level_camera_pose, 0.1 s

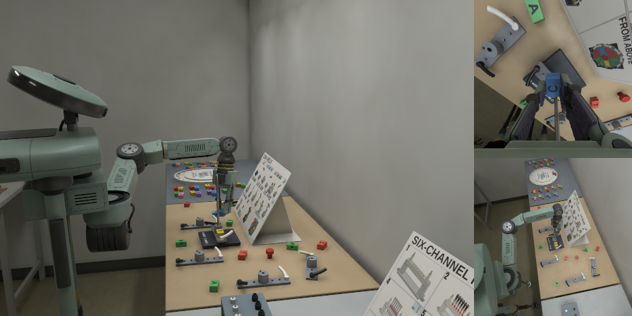R -65 514 1553, -9 98 -17, 89 0 -45, 23. Base. Camera 1478, 0 20 98, 100 2 0
R484629638491598483589500455023 B500500500

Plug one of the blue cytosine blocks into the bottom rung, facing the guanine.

R480629638498598480599500490000
